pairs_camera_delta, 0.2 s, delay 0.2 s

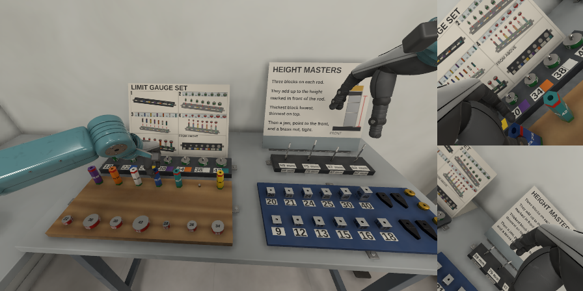R 273 -60 352, 0 81 59, -5 -59 80, 96, tips 15 -12 123, 21 106 124, 4 106 125. L -203 77 557, 0 81 59, -5 59 -80, 16, tips 15 -25 124, 15 -69 125, 6 -44 74. Base. Camera 463, 0 -81 -59

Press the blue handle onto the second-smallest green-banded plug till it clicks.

R: position x=+0 y=+0 z=+0 | L: position x=+0 y=+8 z=+6 grip=-10 thumb thumb_x=+0 thumb_y=-7 thumb_z=+0 index index_x=+0 index_y=+8 index_z=+0 middle middle_x=+0 middle_y=+0 middle_z=+0 | base forward=+0 left=+0 turn_left=+0.0
